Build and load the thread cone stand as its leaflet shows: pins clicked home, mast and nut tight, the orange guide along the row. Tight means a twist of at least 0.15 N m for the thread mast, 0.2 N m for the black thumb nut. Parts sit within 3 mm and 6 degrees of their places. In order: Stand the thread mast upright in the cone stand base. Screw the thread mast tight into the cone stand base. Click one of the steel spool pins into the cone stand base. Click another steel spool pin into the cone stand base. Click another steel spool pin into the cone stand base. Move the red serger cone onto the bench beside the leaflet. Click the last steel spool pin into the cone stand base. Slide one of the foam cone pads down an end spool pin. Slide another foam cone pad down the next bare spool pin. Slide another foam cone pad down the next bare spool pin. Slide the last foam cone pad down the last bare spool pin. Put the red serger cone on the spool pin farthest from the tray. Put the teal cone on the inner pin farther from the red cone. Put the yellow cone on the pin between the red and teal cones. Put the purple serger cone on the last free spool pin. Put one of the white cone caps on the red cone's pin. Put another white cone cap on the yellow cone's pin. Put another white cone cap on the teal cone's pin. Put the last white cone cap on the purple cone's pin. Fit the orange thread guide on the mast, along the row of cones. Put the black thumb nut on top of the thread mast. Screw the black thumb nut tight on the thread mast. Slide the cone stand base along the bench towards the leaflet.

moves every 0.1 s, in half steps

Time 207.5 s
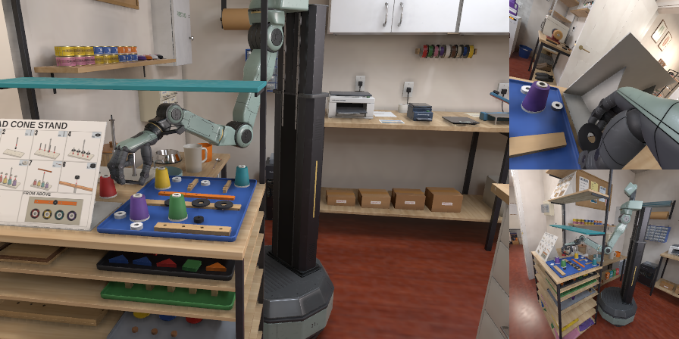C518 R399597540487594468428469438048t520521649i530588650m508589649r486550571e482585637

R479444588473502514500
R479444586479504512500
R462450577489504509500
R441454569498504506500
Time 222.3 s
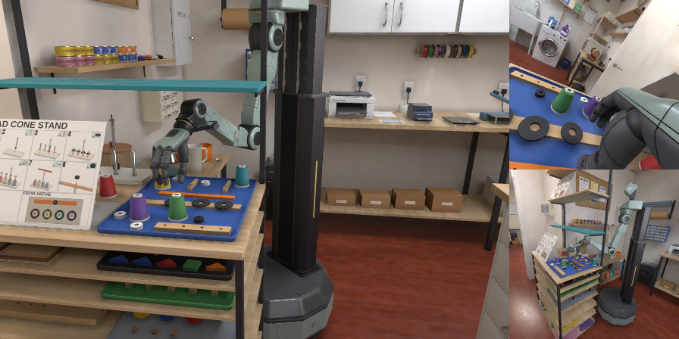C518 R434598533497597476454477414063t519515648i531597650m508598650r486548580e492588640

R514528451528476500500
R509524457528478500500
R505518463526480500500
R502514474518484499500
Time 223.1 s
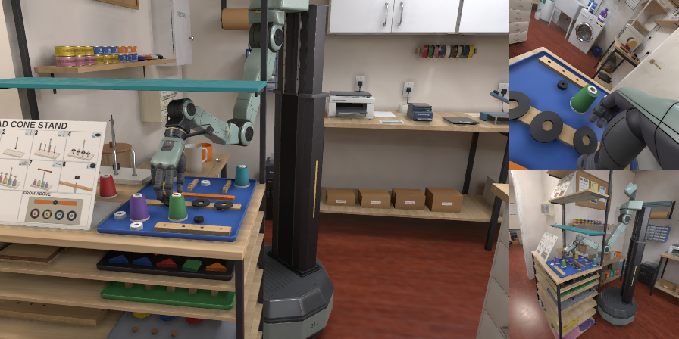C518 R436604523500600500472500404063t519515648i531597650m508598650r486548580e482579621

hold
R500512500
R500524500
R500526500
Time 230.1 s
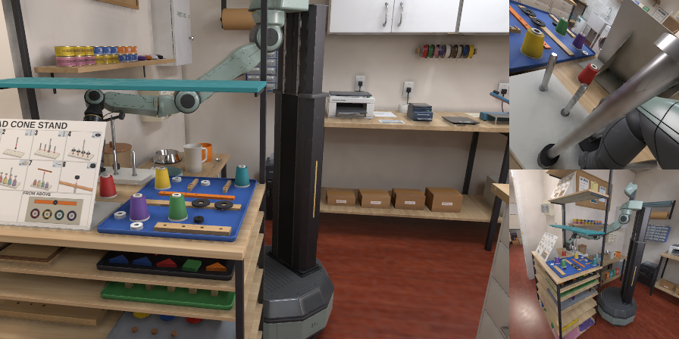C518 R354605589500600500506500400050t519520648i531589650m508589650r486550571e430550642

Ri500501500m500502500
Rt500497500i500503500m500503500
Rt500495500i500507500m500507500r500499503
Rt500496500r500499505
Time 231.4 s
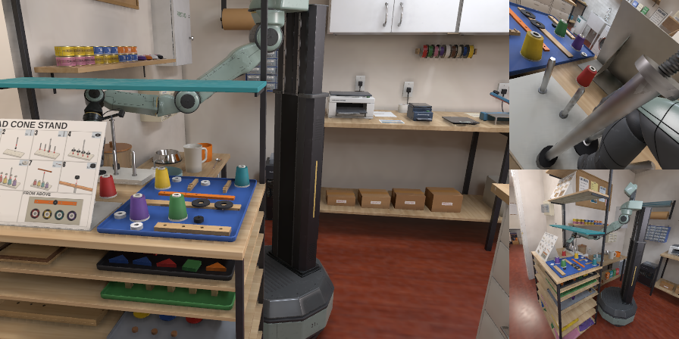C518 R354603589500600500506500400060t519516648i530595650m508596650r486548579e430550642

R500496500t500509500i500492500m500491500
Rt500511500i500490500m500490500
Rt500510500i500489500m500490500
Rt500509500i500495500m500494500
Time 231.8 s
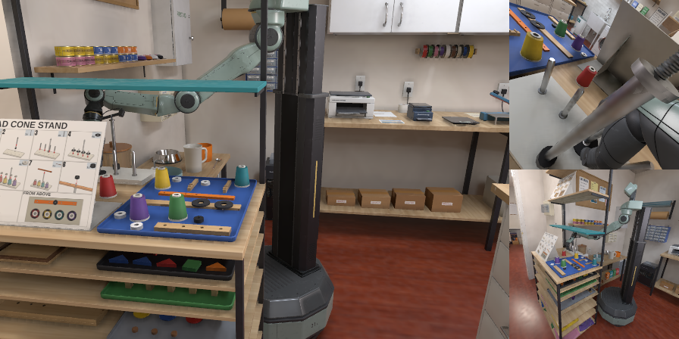C518 R354603589500600500506500400036t519528649i531583650m508583650r486548579e430550642

Rt500502500i500495500m500495500
Rt500503500
Rt500501500
Rt501505499i500497499m500497499r500500498
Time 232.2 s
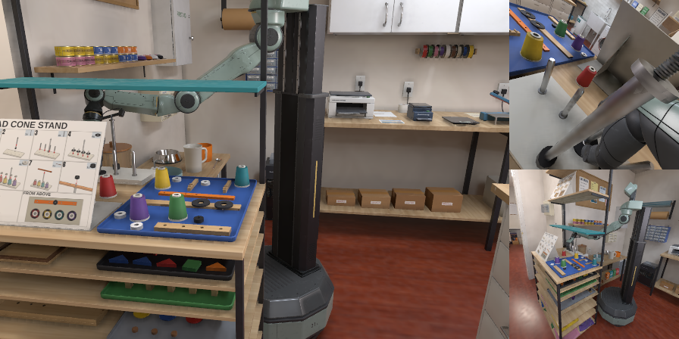C518 R354603589500600500506500400029t519532649i530579650m508580650r486548579e430550642

Rt500501500i500499500m500499500r500500501
Rt500501500r500500501
Ri500501500m500501500
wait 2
R498506502
R496510504
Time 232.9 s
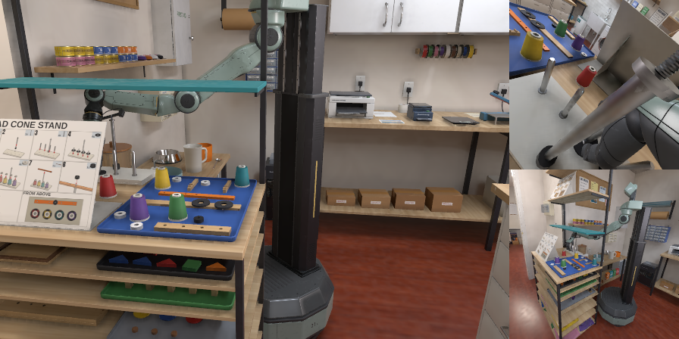C518 R354603589500600500506500400027t520533648i531579650m508579650r486548580e429550642

R498510502
R500508500
R504504500
R506502500
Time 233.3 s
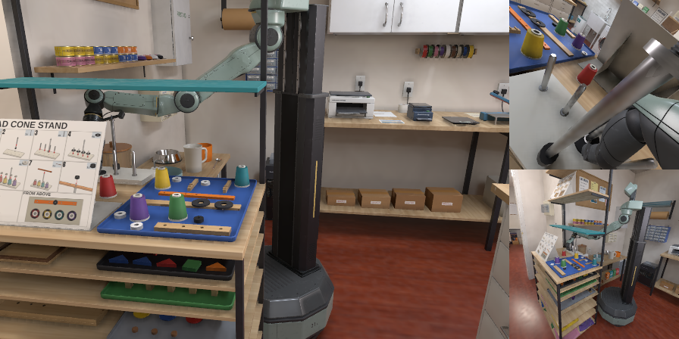C518 R354605590500600500506500400027t520533648i530579650m508579650r486548580e429550642

R508502497
R508502497t500497500i501503500m500503500
R504498498t500494500i501508501m500507500
R500494500t500494500i501510501m500509500
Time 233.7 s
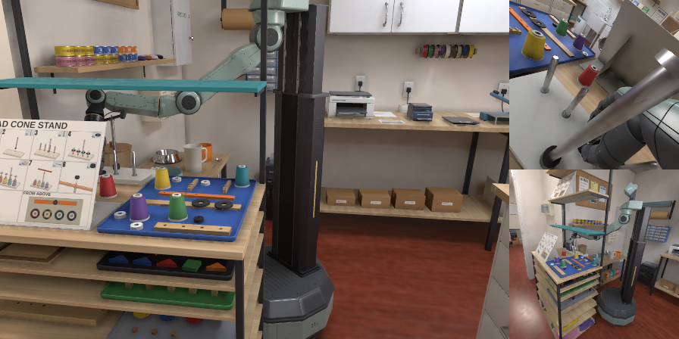C518 R355605589500600500506500400032t519530648i531582650m508582649r486548580e431551642

R496488500i500506500m500505500
R496486502i499500500m500500501
R498490502t500496500i499501500m500502500
Rt500493500i500505500m500506500
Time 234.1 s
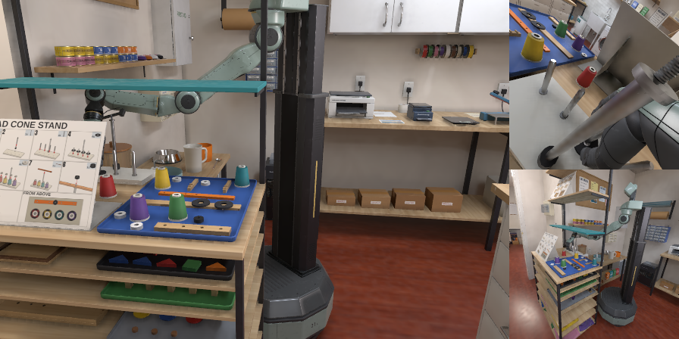C518 R354602590500600500506500400042t519526648i530587650m508587650r486548580e430550642

Ri500506500
Rt500496500
hold
hold
hold
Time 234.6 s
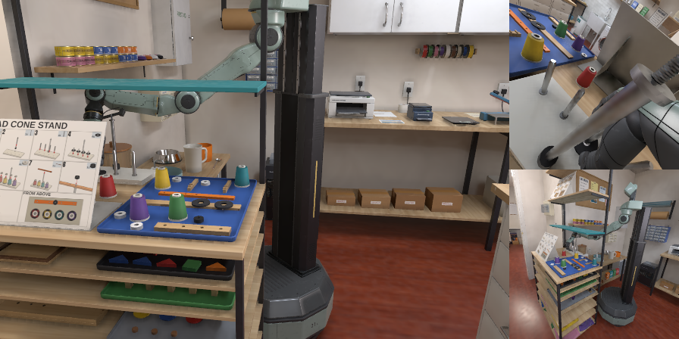C518 R354602590500600500506500400054t519520648i530592650m508593650r486548580e430550642

R498492498498506500500
R498482498498514500500
R500470500500522500500
R500460500500528500500
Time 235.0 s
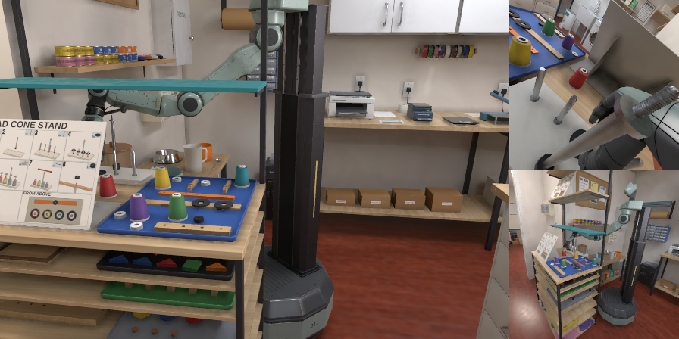C518 R354598589500600499496499400054t519520648i530593650m508593650r486548580e432553643

R500452500500530500500
R502448498500530500500t500498500i500501500m500501500
R507446485496522502500t500495500i500505500m500505500
R516446469491512507500
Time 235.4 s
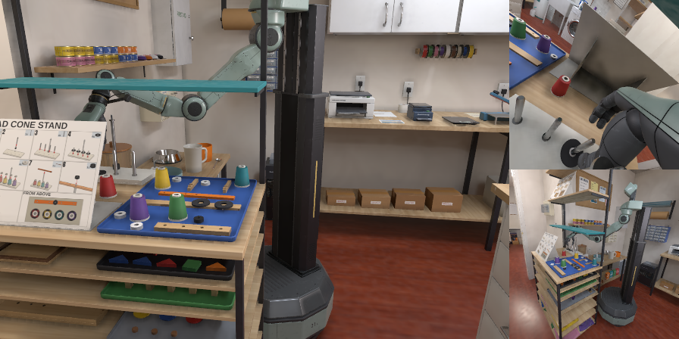C518 R354587588499600498475498403057t519518648i530594650m508594650r486548580e436558643

R528464444483502513500i500503500m500503500
R538484425475496518500
R546496418474494520500
R550500418472492520500
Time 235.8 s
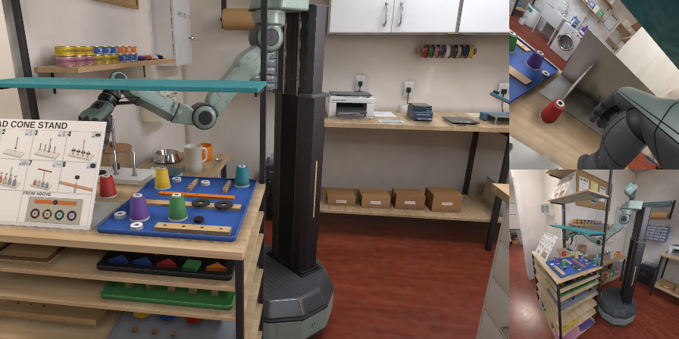C518 R363581570484597479478476405063t519515648i531597650m508597650r486548580e445566640

R562504427471490516500
R575508440475490510500
R584514451478490506500
R589520457482490501500
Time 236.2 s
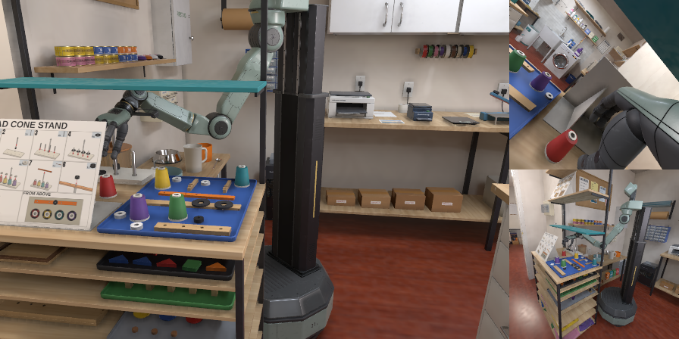C518 R377582558480591463486460409063t519515648i531597650m508597650r486548580e460576641

R589524459490490497500
R587528459498492494500
R585532455505494492500
R582532453509496491500
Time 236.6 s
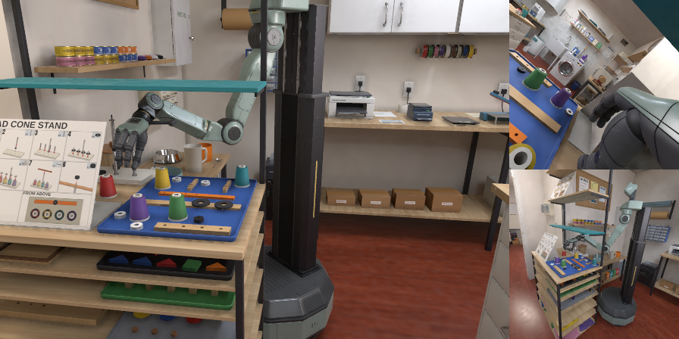C518 R399589547486591461490459409063t519515648i531597650m508597650r486548580e471582641

R582530453511496491500
R583530457511496491500
R585528457513496493500
R587526457515498493500
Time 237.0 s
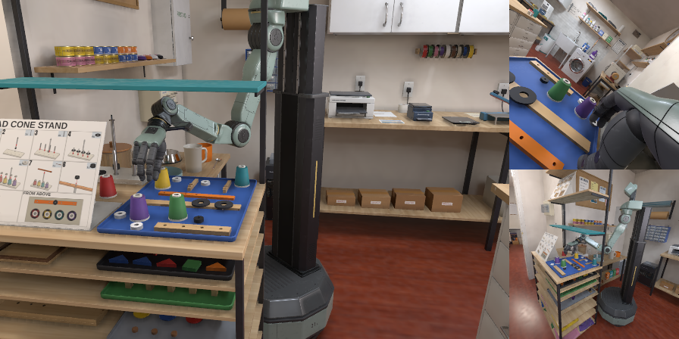C518 R419596537492595470490469405063t519515648i531597650m508597650r486548580e479584637

R589522459517498493500
R591520460520498494500
R591518460520498494500
R589516461522500494500
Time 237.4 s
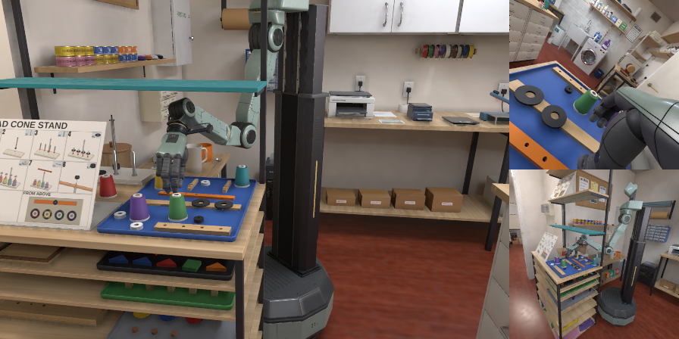C518 R439601529497599485489485402063t519515648i531597650m508597650r486548580e485584632

R585516463522500496500
R580514467520498496500
R562510475514498497500
R541506483510500497500
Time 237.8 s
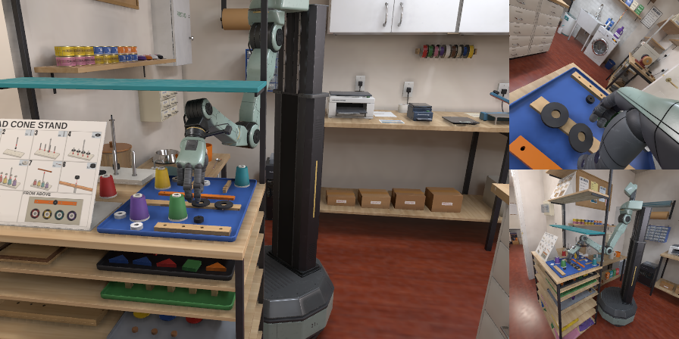C518 R455604523499600499489499401063t519515648i531597650m508597650r486548580e489582625

R519504492
R506500498
hold
hold
R498512500
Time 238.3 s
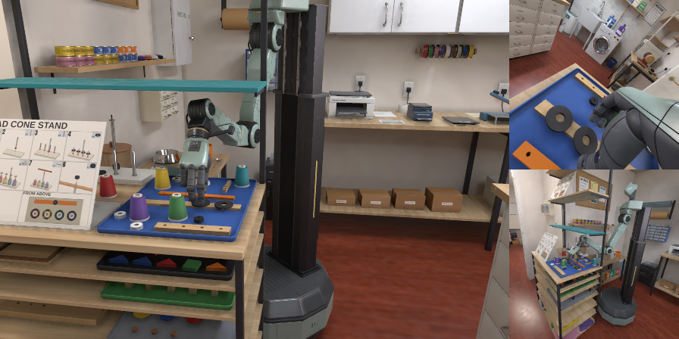C518 R457604522500600500489500401063t519515648i531597650m508597650r486548580e490582623

R498522500
R500524498
R500522498
R500514500
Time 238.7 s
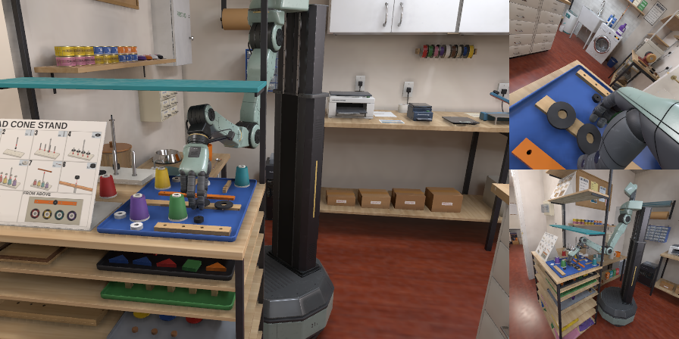C518 R456608522500600500489500401063t519515648i531597650m508597650r486548580e490582625

hold
hold
Rt500503500i500498500m500498500
Rt500506500i500495500m500495500
Rm500495500
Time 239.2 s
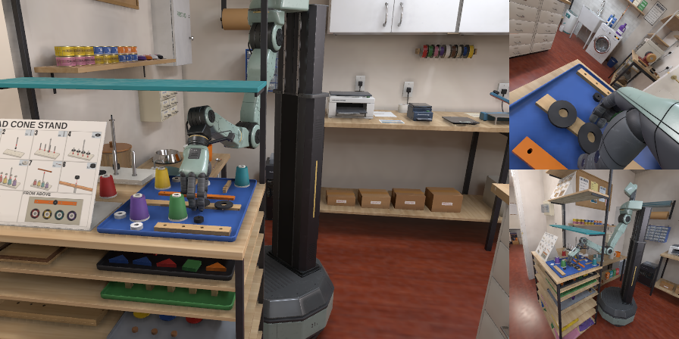C518 R456610522500600500489500401058t519518648i530595650m508595650r486548580e490583625

Rt500504500i500495500m500495500
Rt500504500i500495500m500495500
Ri500495500m500495500
Rt500499500i500499500m500499500
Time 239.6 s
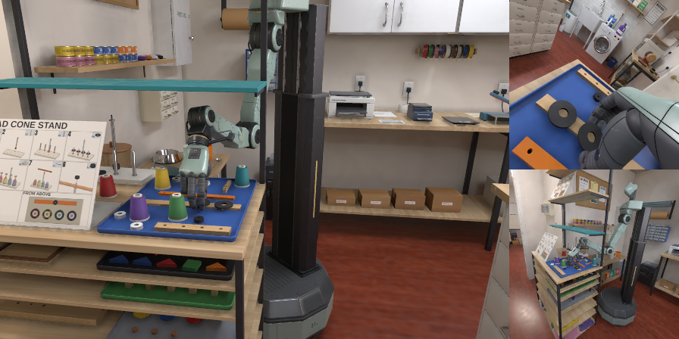C518 R456610522500600500489500401049t519521649i531589650m508589650r486548580e490583625

Rt501503500i500499500m500499500r500500499
Rt501505499i500498499m500499499r500500496
Rt501507499i500497499m500498499
Rm500497499r500500496
Rt500505500r500500497
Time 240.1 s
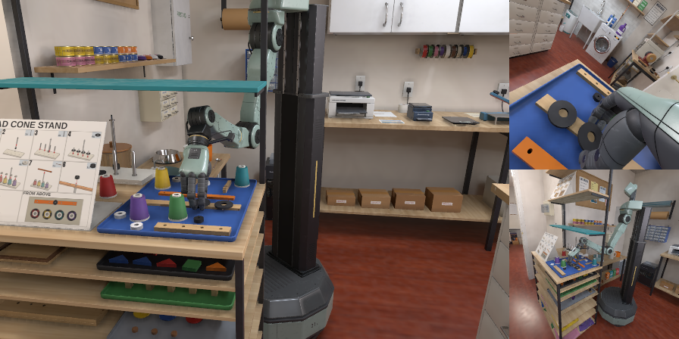C518 R456610522500600500489500401048t520522648i531589650m508589650r486549576e490583625

Rr500501497
R500496500r500501497
R500482500
R498468504
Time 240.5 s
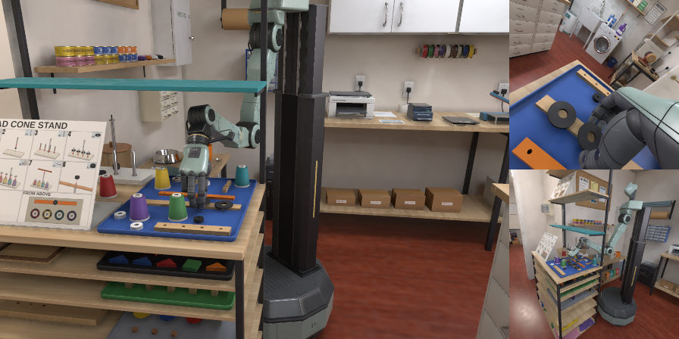C518 R456608522500600500489500401048t520522649i531589650m508589649r486550572e490582624

R489464519494504500500
R477468540486508499500
R463478565480510500500
R452482580476514500500
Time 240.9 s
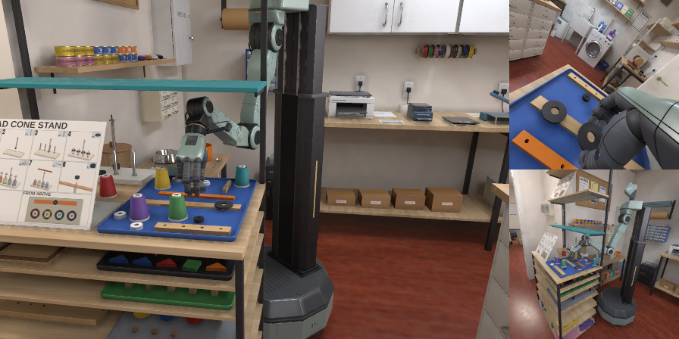C518 R453601528499600492485492401048t520522649i531589650m508589649r486550572e491585632

R451480586476514500500
R451476584482512499500
R448470580490510499500
R448464576494508496500
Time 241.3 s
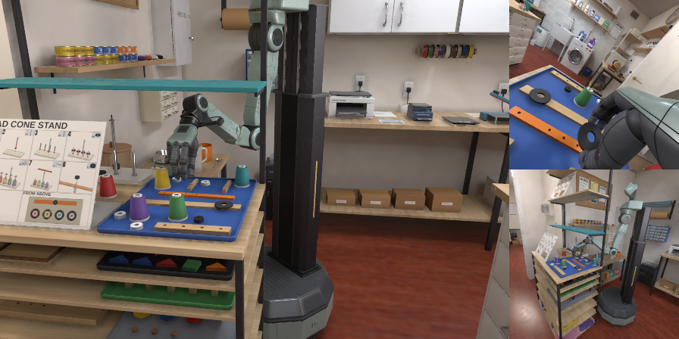C518 R440595548498597476475476406048t520522649i531589650m508589649r486550572e494590647

R450460574498508496500
R448458574500506496500
R444458571502506498500
R437462567504508498500
